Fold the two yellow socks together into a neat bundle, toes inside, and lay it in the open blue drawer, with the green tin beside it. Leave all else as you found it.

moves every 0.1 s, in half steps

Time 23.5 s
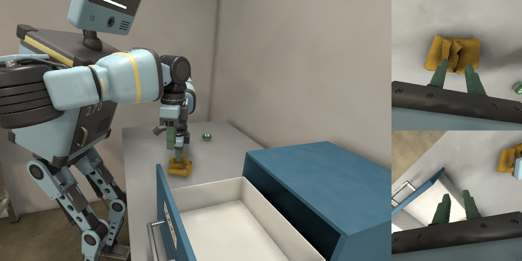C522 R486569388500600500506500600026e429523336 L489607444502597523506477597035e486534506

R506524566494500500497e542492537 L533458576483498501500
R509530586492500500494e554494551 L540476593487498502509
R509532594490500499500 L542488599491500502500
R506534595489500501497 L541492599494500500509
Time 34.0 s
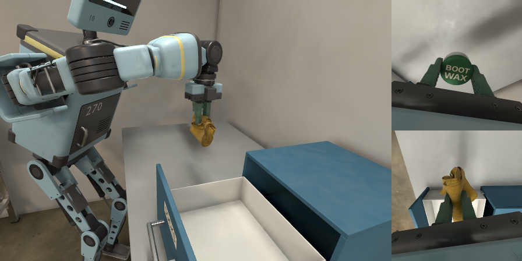C522 R508558410500600500585500553017e449514361 L508565480500600500547500588055e481514552

B507494492
B517486482
B527478472
B534472464
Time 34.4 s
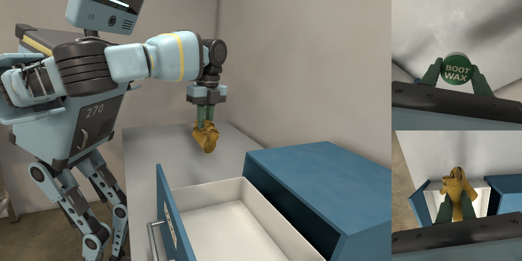C522 R511558394500600500588500548017e449514351 L515565464500600500552500585055e490514540

B539468459
B541467457
B540468458
B535470462
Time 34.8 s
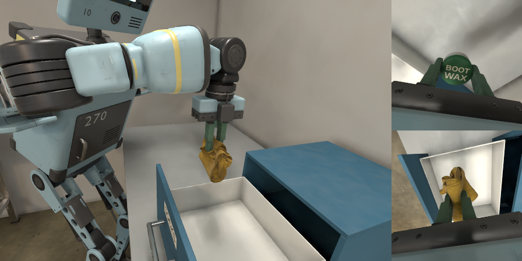C522 R515558360500600500593500536017e448514325 L527565428500600501562499578055e512514508

B529475468
B521483477
L496498505498500499500 B511491488
hold
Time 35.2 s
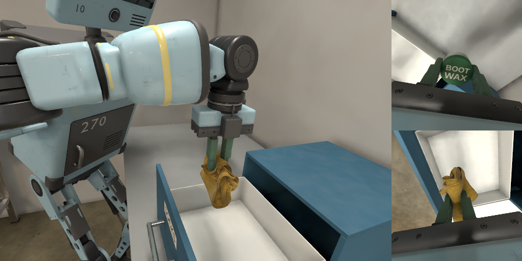C522 R515558343500600501595500531017e445514310 L531565410500600501567499574055e522514488

hold
hold
hold
hold
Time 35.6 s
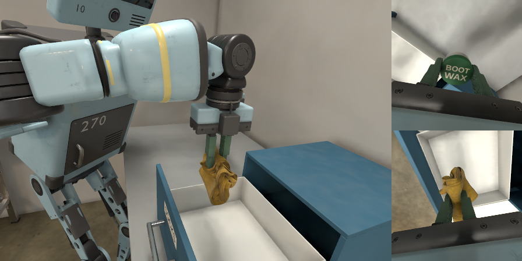C522 R514558344500600500595500531017e445514311 L531565412500600500567500574055e522514489

hold
hold
hold
hold
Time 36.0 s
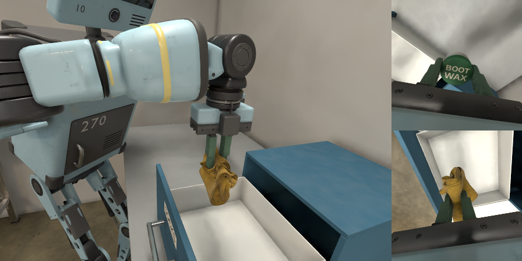C522 R514558344500600500595500531017e445514311 L531565412500600500567500574055e522514488

hold
hold
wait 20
R519520493500500500500
R541542487
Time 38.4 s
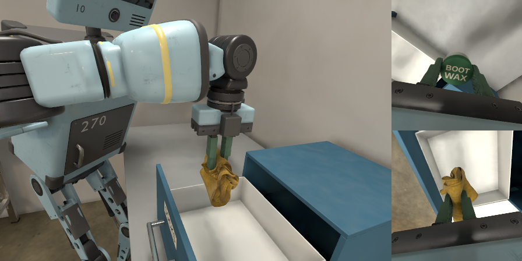C522 R516559344500600500595500531017e446515311 L531565412500600500567500574055e522514488

R559564482500498500500
R566576481
R557592483498498499500
R541600487
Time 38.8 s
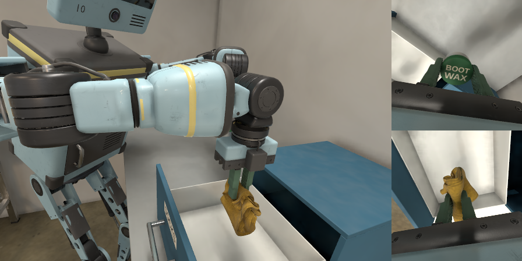C522 R529576340499600500594500533017e454524319 L531565412500600500567500574055e522514488

R523606492
R509608496
R502598499
R500586500500500500500
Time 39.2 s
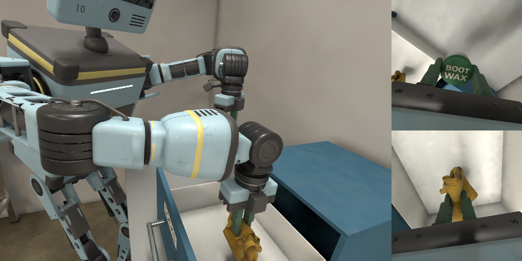C522 R532598339500600500594500534017e456536321 L531565412500600500567500574055e522514488

R500576500
R498574499
R498566499
R500554500500500500513
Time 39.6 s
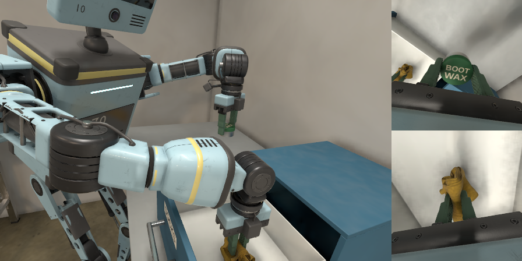C522 R532612339500600500594500534017e457544323 L531565412500600500567500574055e522514488

R501530498
R501510498500500500519
hold
R499502502500500500515
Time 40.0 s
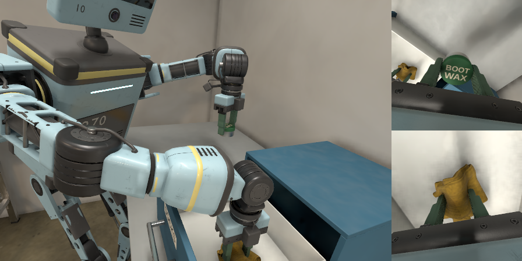C522 R532618339500600500594500535044e457546325 L531565412500600500567500574055e522514488

hold
R501502498500500500515
R501500498
R499496502
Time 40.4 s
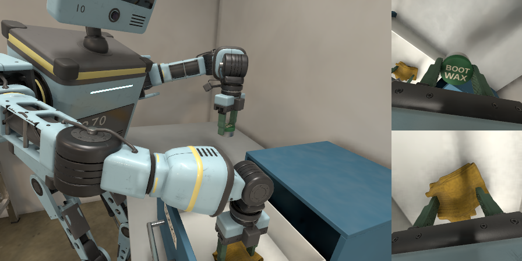C522 R532618339500600500594500535073e457546325 L531565412500600500567500574055e522514488

R499474502
R500446500
R500418500
R499402502
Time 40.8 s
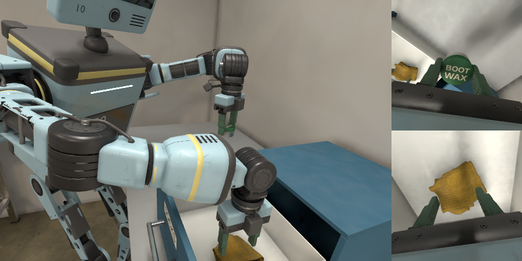C522 R532607339500600500594500535073e457541322 L531565412500600500567500574055e522514488

R500394500
R502392501500502500500 L499500496
R500394500 L496506478
R496394499e494440500 L492512456
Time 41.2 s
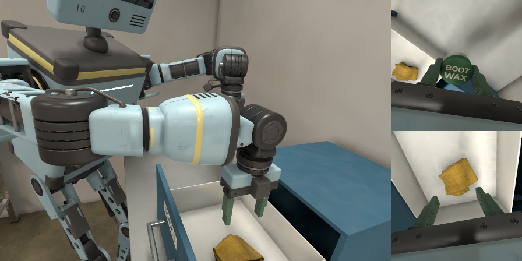C522 R532584339500600500594500534073e456529321 L530565410500600500567500574055e522514487

R482400491 L486518432500498500500
R466406482 L483520414
R442430471 L481522407
R422454461 L481524407500498500500
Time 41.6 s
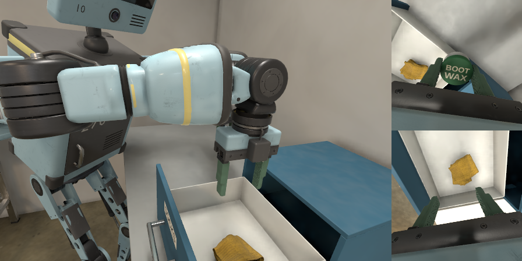C522 R524565335500600499594500534073e450518315 L527570393500600500566500575055e522516470

R408478457 L481524407e483508408
R404490456 L481524407498498499500
R403498454502500501500 L480528409498498499500
R406500457 L482538416
